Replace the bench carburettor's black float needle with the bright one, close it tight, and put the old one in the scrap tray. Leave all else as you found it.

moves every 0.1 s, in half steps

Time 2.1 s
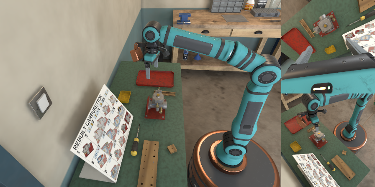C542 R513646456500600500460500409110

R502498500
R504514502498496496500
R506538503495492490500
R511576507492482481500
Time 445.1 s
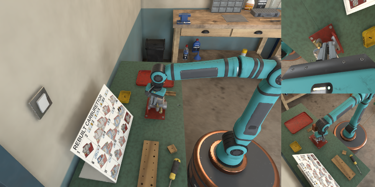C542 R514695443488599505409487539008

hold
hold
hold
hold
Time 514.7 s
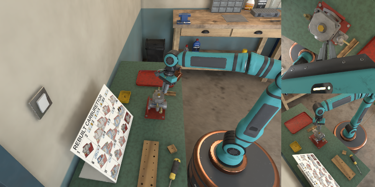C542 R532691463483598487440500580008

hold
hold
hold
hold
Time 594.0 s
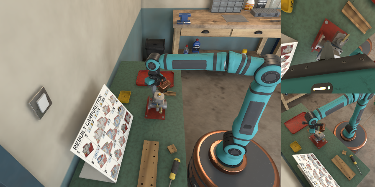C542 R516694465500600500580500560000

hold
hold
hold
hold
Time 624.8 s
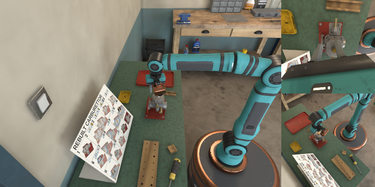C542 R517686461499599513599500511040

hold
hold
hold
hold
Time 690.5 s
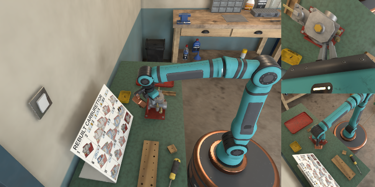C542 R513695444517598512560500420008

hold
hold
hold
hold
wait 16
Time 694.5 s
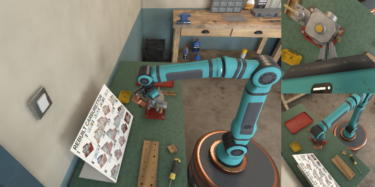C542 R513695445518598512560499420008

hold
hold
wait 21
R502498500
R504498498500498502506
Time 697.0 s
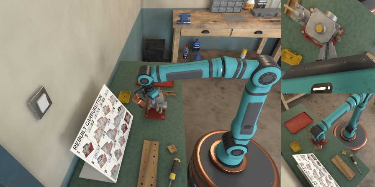C542 R513695445518598512560499420008

hold
hold
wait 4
R502500500
R504502500
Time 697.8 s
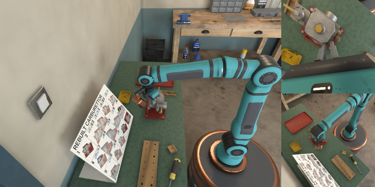C542 R513695444517598512561499421014

R504506500
hold
R502504502
R502500502
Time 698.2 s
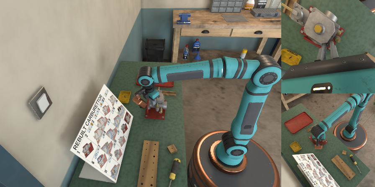C542 R514696444517598512561499421014

hold
hold
R502498500500500500494
R502498500
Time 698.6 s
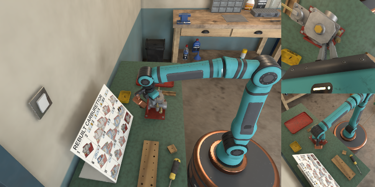C542 R514697444517598512561499421010

R502498500500500500497
hold
R502498500500500500497
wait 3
R502496500
hold
R502494502
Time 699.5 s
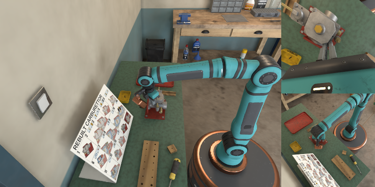C542 R513697444517598512561499421008

R502494502
hold
hold
hold
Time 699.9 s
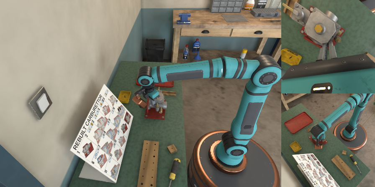C542 R513696445517598512561499421008

hold
hold
hold
hold
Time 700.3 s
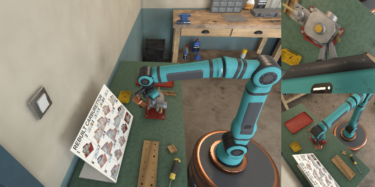C542 R513696445517598512561499421008

hold
hold
hold
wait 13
R502496500
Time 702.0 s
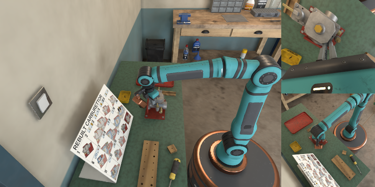C542 R513696445517598512561499421008

hold
hold
hold
hold
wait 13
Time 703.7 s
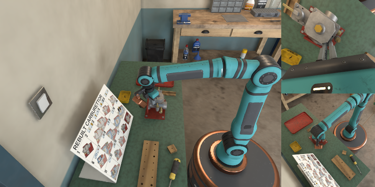C542 R513696444517598512561499421008

hold
hold
hold
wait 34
R502496500
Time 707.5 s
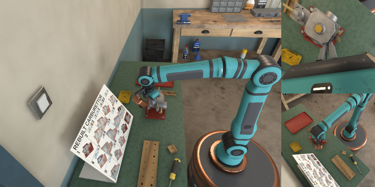C542 R513696444517598512561499421008

hold
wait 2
R502496502
hold
hold
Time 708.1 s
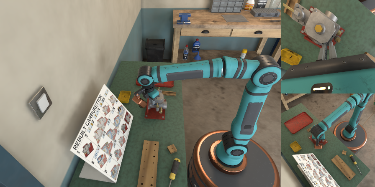C542 R513696445517598512561499421008

R502496500
hold
hold
hold
R504496500
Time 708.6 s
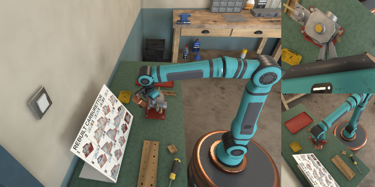C542 R513696444517598512561499421008

hold
hold
hold
hold
hold
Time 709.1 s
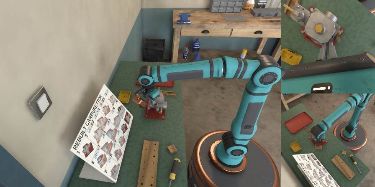C542 R514695444517598512561499421008

hold
hold
hold
hold
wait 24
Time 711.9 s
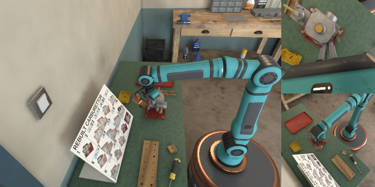C542 R514695444517598512561499421008

hold
hold
hold
hold
hold
hold
hold
hold
hold
hold
hold
hold
hold
hold
hold
hold
hold
hold
R502496500
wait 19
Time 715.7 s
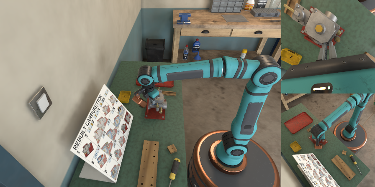C542 R513695444517598512561499421008

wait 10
R502496500
hold
R502494500
hold
hold
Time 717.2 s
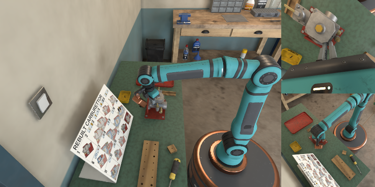C542 R513695444517598512561499421008

hold
hold
hold
hold
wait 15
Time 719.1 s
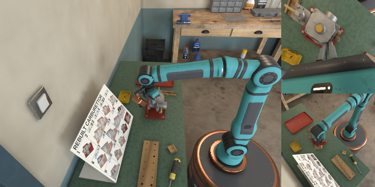C542 R513695444517598512561499421008

hold
hold
hold
hold
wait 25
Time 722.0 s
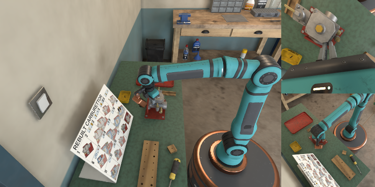C542 R513695444517598512561499421008

hold
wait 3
R502498500500502500510
R502498500500502500506
hold
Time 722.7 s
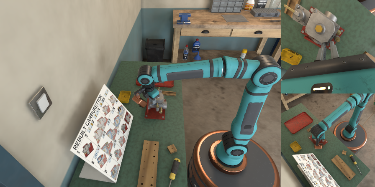C542 R513695444517598512560499420014

hold
R502496500
R502492498
R500488496
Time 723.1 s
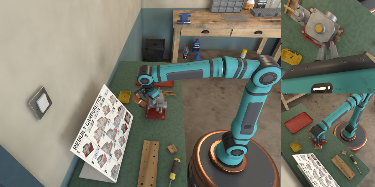C542 R513695444517598512560499420014

R500486496
R502486498
hold
hold
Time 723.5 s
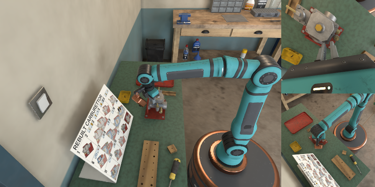C542 R513693444517598512560499420014

hold
hold
hold
hold
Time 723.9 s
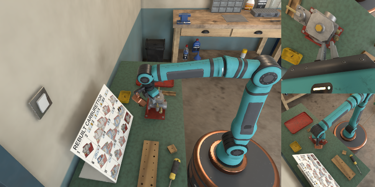C542 R513693444517598512560499420014

hold
R502498502
hold
hold
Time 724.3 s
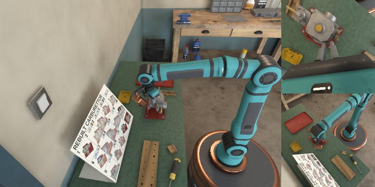C542 R513693444517598512560499420014

R502498500
hold
hold
hold
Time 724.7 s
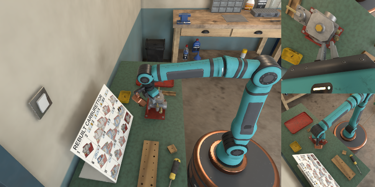C542 R513693444517598512560499420014

hold
hold
hold
hold
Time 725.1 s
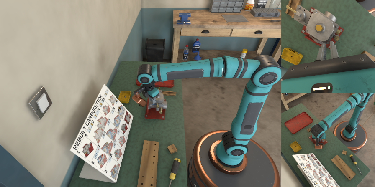C542 R513693444517598512560499420014

hold
hold
hold
hold
hold
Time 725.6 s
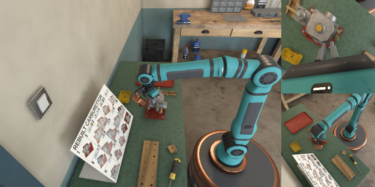C542 R513693444517598512560499420014

hold
hold
hold
hold
hold
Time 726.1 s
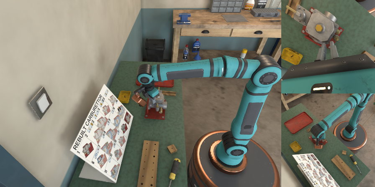C542 R513693444517598512560499420014

hold
hold
hold
hold
hold
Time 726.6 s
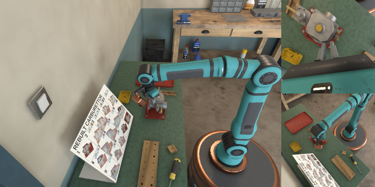C542 R513693444517598512560499420014

hold
hold
hold
hold
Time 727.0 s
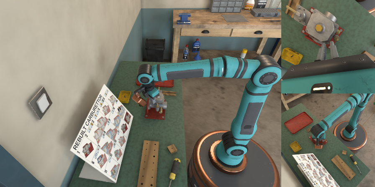C542 R513693444517598512560499420014

hold
hold
hold
hold
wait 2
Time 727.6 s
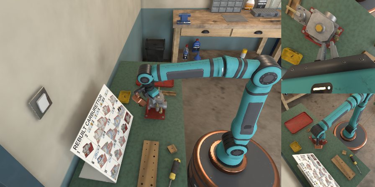C542 R513693444517598512560499420014

hold
hold
hold
hold
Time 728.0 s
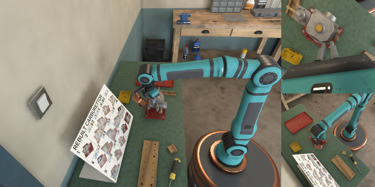C542 R513693444517598512560499420014

hold
hold
hold
hold
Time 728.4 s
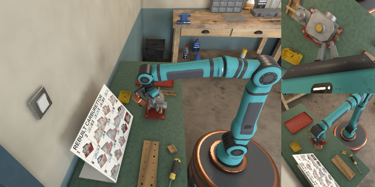C542 R513693444517598512560499420014

hold
hold
hold
hold
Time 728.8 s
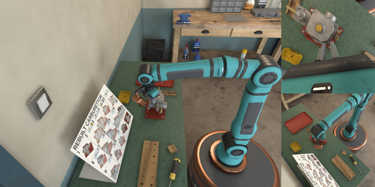C542 R513693444517598512560499420014

hold
hold
hold
hold
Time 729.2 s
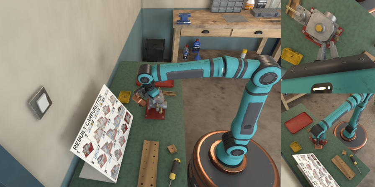C542 R513693444517598512560499420014

hold
hold
hold
hold
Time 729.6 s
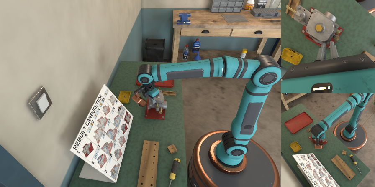C542 R513693444517598512560499420014

hold
hold
hold
hold
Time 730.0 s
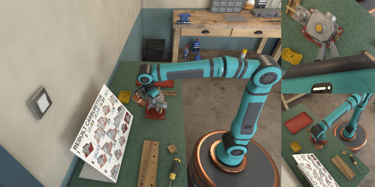C542 R513693444517598512560499420014

hold
hold
hold
hold
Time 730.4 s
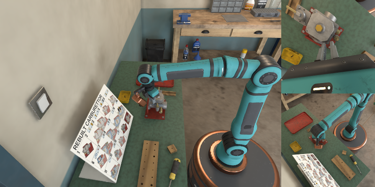C542 R513693444517598512560499420014

hold
hold
hold
hold
R502498500500500502494
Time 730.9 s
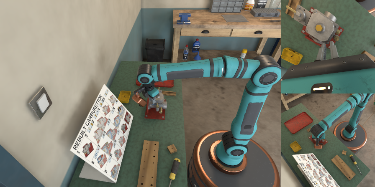C542 R513693444517598512560499420014

hold
hold
R502498500500500500497
hold
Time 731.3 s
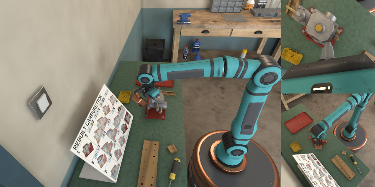C542 R513693444517598512560500420000

hold
hold
R502500502
R502502502
R502504502
